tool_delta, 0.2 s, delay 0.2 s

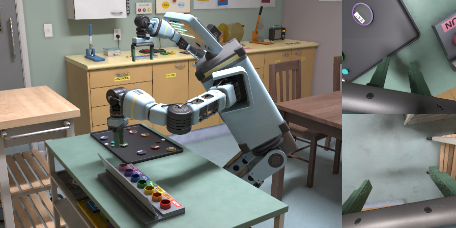R -164 367 2291, -1 100 0, -80 -1 -60, 110. L -223 619 1588, 0 100 -1, -28 -1 -96, 36. Base. Camera 702, 0 29 96, 100 0 0

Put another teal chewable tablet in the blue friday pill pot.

L442413507500499503500
